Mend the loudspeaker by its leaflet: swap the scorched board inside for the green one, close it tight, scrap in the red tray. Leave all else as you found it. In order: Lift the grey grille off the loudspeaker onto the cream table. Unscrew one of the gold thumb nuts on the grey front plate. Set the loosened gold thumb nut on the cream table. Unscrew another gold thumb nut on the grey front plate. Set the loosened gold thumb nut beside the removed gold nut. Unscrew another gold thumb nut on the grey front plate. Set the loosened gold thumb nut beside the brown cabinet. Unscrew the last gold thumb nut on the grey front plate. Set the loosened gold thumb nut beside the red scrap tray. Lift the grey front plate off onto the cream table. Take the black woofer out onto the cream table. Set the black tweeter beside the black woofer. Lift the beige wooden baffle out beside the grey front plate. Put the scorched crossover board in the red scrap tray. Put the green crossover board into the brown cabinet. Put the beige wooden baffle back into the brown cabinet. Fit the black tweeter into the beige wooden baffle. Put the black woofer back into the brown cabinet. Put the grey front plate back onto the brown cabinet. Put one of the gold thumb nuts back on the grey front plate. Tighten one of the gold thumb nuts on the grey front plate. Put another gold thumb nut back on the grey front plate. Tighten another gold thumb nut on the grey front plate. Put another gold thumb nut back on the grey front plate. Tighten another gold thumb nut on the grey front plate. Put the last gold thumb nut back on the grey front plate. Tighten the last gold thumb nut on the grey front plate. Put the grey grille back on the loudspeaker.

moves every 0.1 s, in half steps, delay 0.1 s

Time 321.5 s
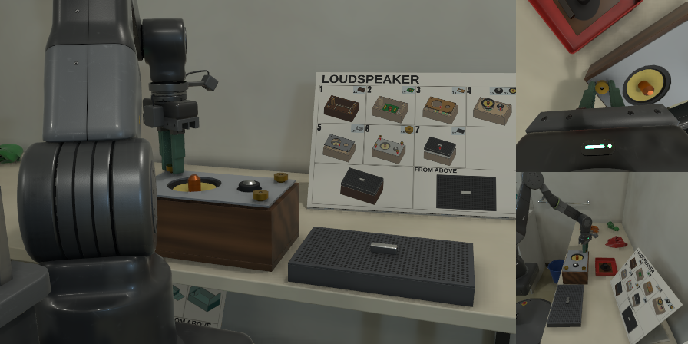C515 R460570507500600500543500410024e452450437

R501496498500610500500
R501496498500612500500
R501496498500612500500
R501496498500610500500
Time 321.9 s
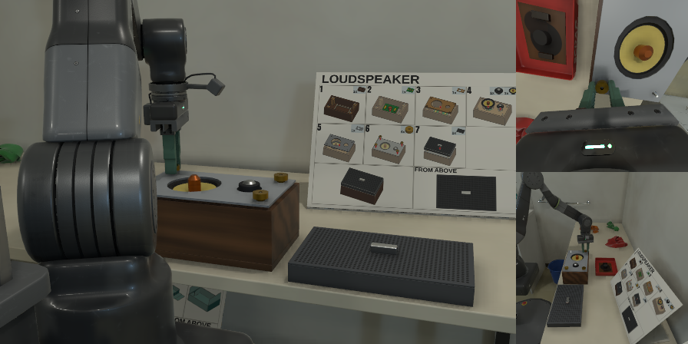C515 R460570507500600500472500404024e452450437

R501496496500610500500
R501496496500612500500
R501496496500604500514
R501496496500566500510
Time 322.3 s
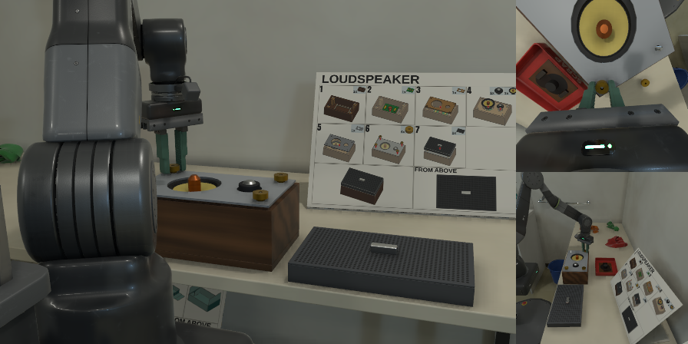C515 R460570507500600500412500453024e452450437

hold
hold
hold
R501500498500500500500
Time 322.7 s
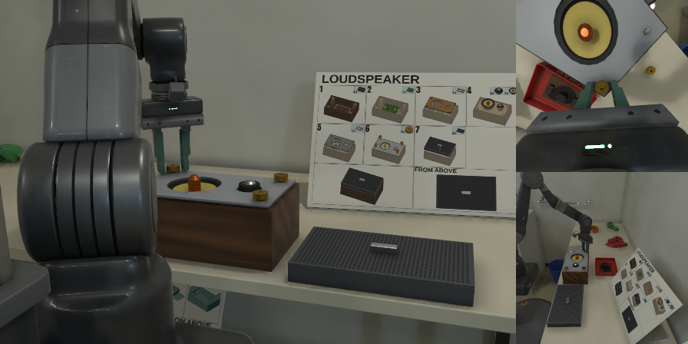C515 R460570506500600500407500463034e452450437

hold
hold
hold
R501498498500454500500
R501498498500408500500
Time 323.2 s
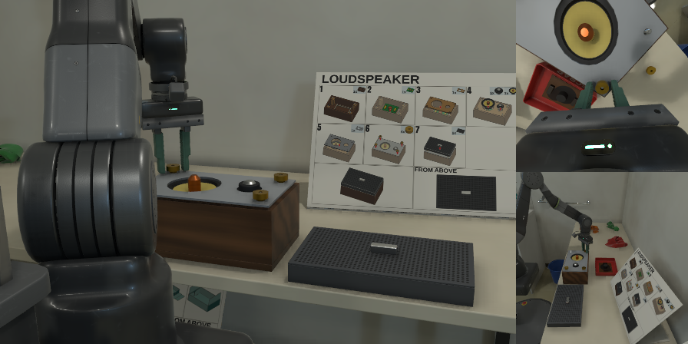C515 R460570506500600500409500460034e452450437

R501498498500390500500
R499498497500390500500
R499498497500390500500
R501498498500390500500
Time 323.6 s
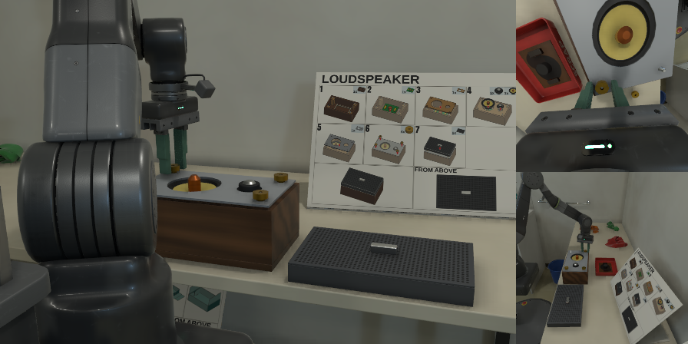C515 R460570506500600500466500406034e452450437

R501498498500388500500
R501498498500388500500
R501498498500390500500
R501498498500390500500
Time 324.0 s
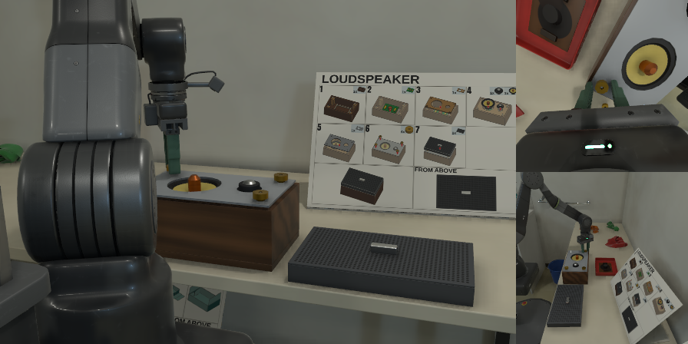C515 R460570506500600500554500416034e452450437

R501500498500388500500
R501500498500388500500
R501498498500390500500
R501498498500390500500
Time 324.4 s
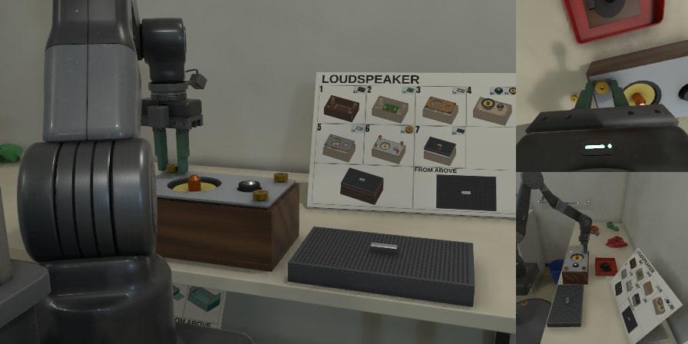C515 R460570507500600500596500473034e452450437

R501498498500390500500
R501498498500390500500
R501498496500388500500
R501498496500388500500
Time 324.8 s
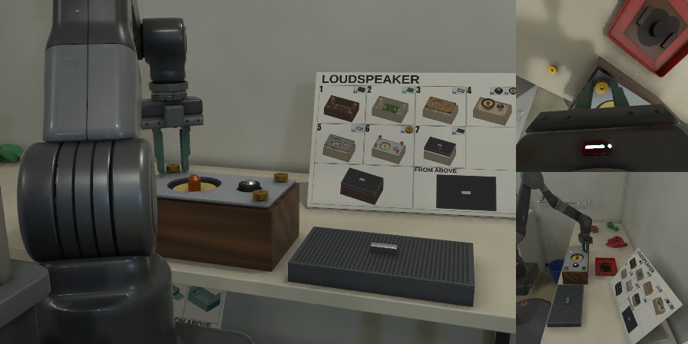C515 R460570507500600500585500552034e452450437

R501498498500390500500
R501498498500390500500
R501500498500390500500
R501500498500388500500
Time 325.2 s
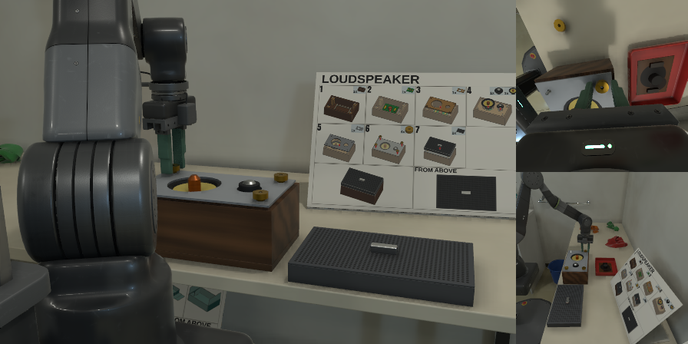C515 R460570506500600500520500598034e452450437

R501498498500388500500
R499498497502390501500
R499498497502390501500
R501498498500390500500
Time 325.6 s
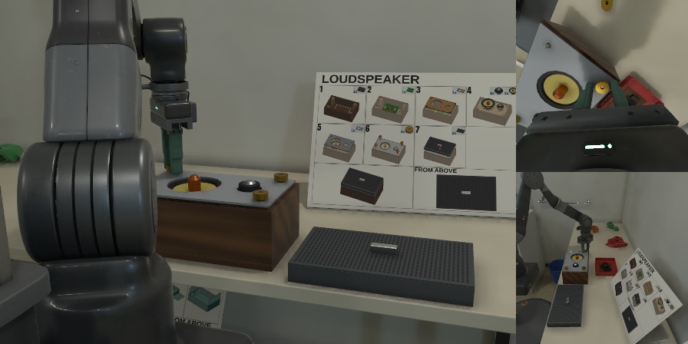C515 R460570506500600500434500575034e452450437

R501498498500388500500
R501498498500396500500
R501498498500436500500
R501498498502476501500
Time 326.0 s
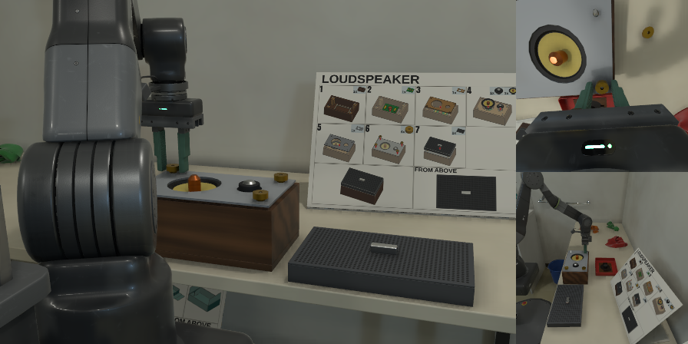C515 R460570506500600500402500518034e452450437

hold
R501498498500500500466
hold
hold
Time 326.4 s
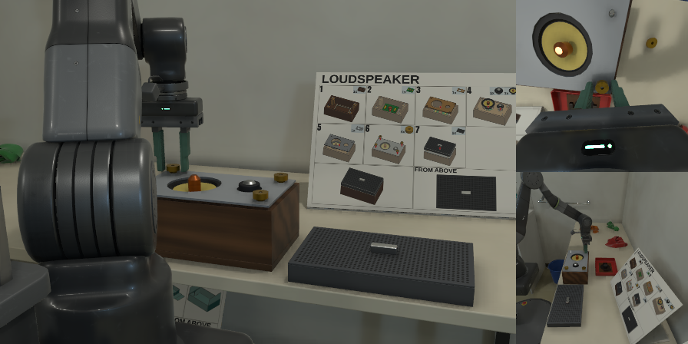C515 R460570507500600500401500514024e452450437

hold
R501500498500508500500
R501500498500546500500
R501500498500588500500
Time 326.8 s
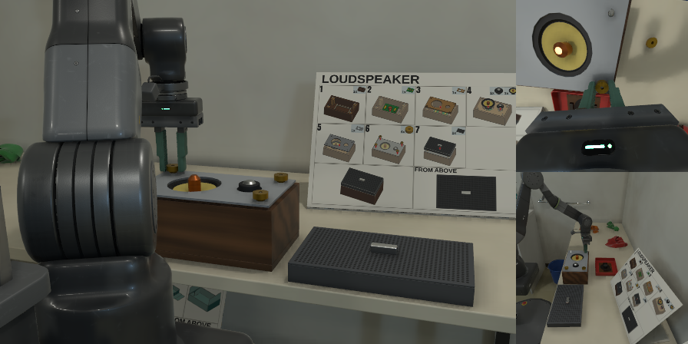C515 R460570507500600500404500528024e452450437

R501500498500608500500
R501500498500610500500
R501500498500610500500
R501498498500610500500
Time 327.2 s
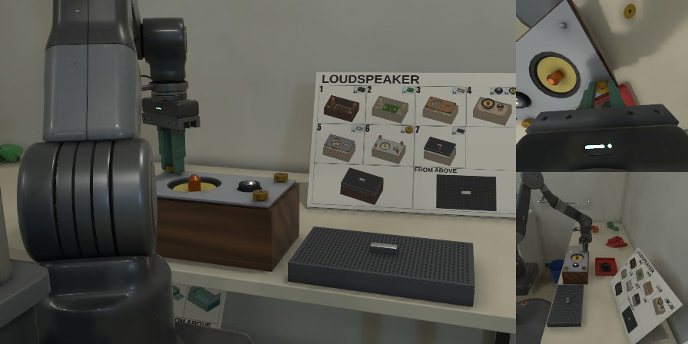C515 R460570507500600500453500588024e452450437

R501498498500612500500
R501498498500612500500
R501498498500610500500
R501498498500610500500
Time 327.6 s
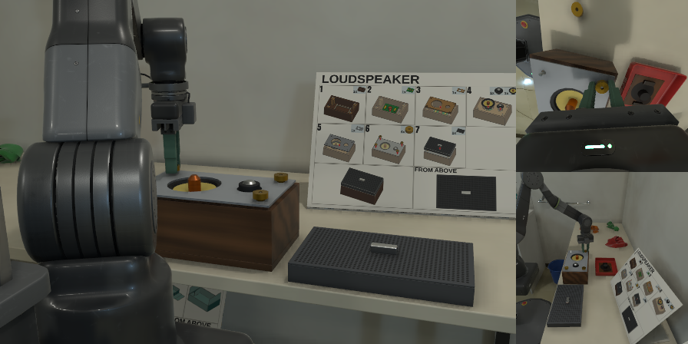C515 R460570507500600500533500594024e452450437

R501498498500612500500
R501498498500612500500
R501498498500610500500
R501498498500610500500
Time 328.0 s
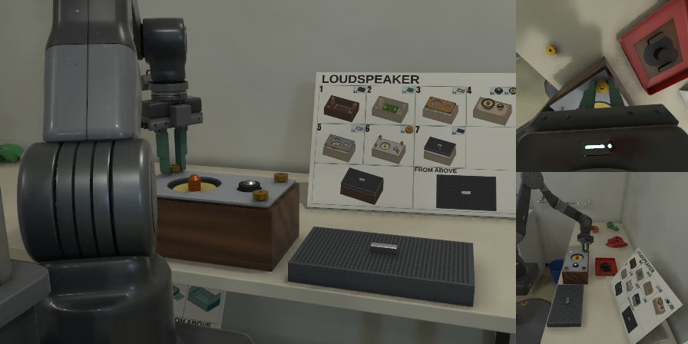C515 R460570507500600500587500549024e452450437

R501498498500610500500
R501498498500612500500
R501498498500612500500
R501498498500610500500
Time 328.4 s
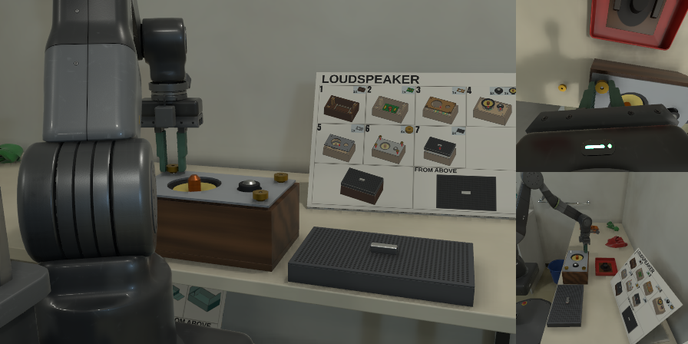C515 R460570507500600500592500460024e452450437

R501498498500610500500
R501498498500612500500
R501498498500612500500
R501498498500610500500
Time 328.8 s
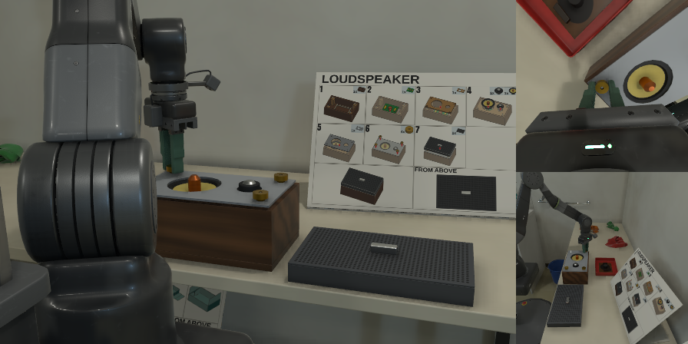C515 R460570507500600500533500406024e452450437

R501498498500610500500
R501498498500612500500
R501498498500612500500
R501498498500610500500
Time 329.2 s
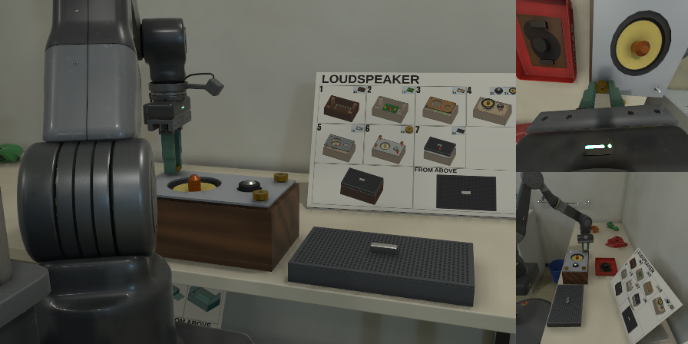C515 R460570507500600500462500407024e452450437

R501498498500610500500
R501498498500604500515
R501498498500566500510
R501498498500524500500
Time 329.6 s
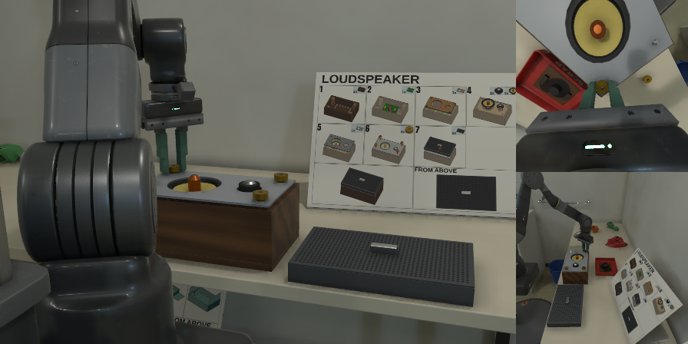C515 R460570507500600500409500459024e452450437

hold
hold
hold
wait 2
R501498498500454500500
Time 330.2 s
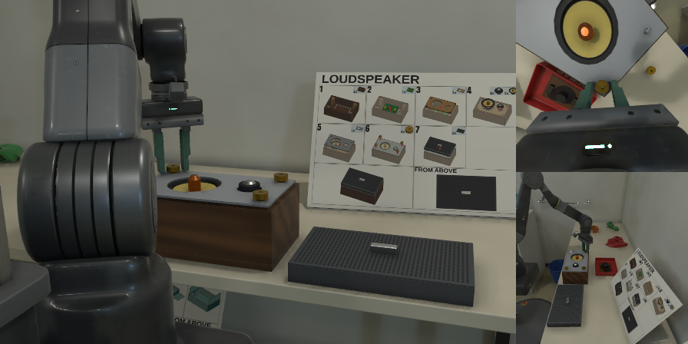C515 R460570507500600500407500463034e452450437

R501498498500410500500
R499498497500390500500
R499498496500390500500
R501498496500390500500
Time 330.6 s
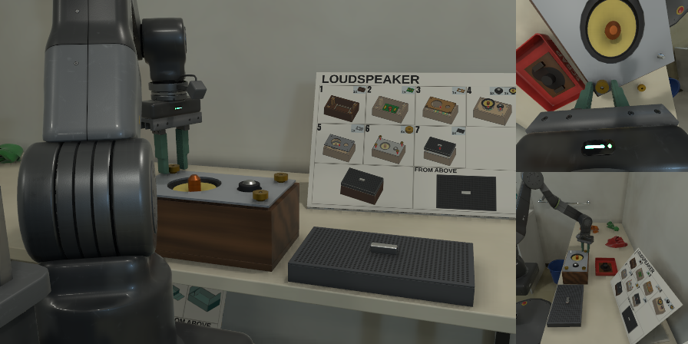C515 R460570506501600500456500410034e452450437

R501498498499388502500
R501498498499388502500
R501500498500390500500
R501500498500390500500
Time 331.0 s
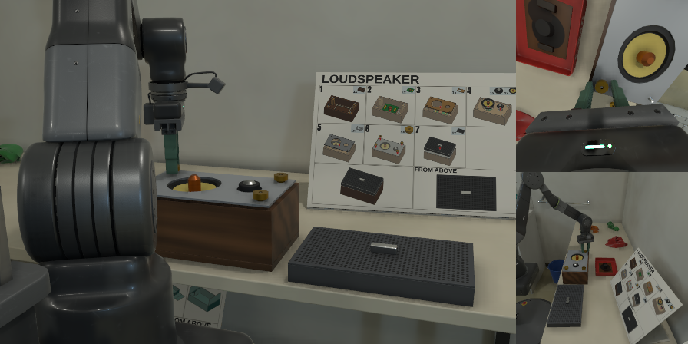C515 R460570506500600500536500407034e452450437

R501498498500388500500
R501498498500388500500
R501498498500390500500
R501498498500390500500
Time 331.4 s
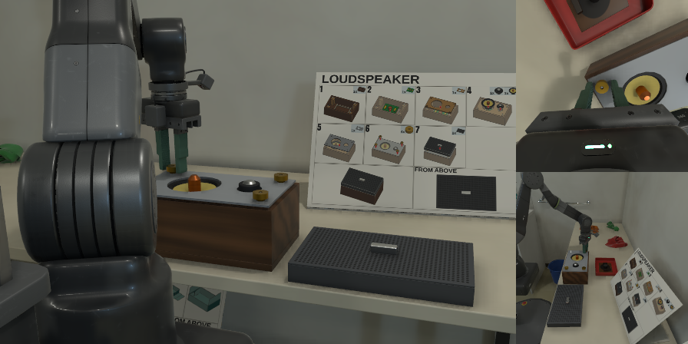C515 R460570506500600500589500454034e452450437

R501498498500390500500
R501498498500390500500
R501500498500388500500
R501500498500388500500
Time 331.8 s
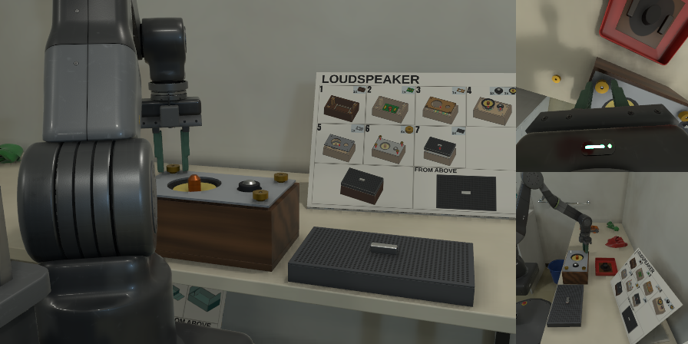C515 R460570507500600500590500543034e452450437

R501498496500390500500
R501498496500390500500
R501498498500390500500
R499498497500390500500
